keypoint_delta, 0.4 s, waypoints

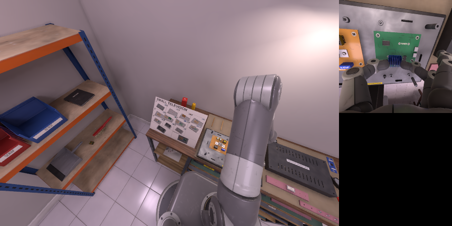R 532 812 265, 12 99 -6, 89 -14 -43, 26, tips 0 -27 158, 30 110 168, 0 22 160, -30 110 168. Base. Head 28 52. Camera 1742, 0 79 62, 100 0 0

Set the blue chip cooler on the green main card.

R498501502513498494486502506t500502500i500500500m500497499r500500500 B500500500 E499500
